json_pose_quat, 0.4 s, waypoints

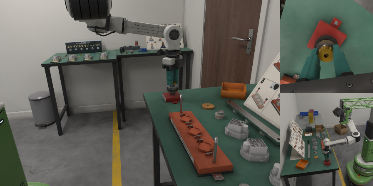R 640 319 88, 0 0 -100, 75 66 0, 29. Base. Camera 408 -632 411, 7 93 -36, 99 -9 -4
{"arm": {"position": [0.640, 0.319, 0.088], "rotation": [0.001, 0.411, 0.912, 0.001], "gripper": 0.029}, "base": [0.000, 0.000, 0.000]}

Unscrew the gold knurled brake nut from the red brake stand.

{"arm": {"position": [0.640, 0.319, 0.089], "rotation": [-0.001, -0.040, 0.999, 0.000], "gripper": 0.000}}
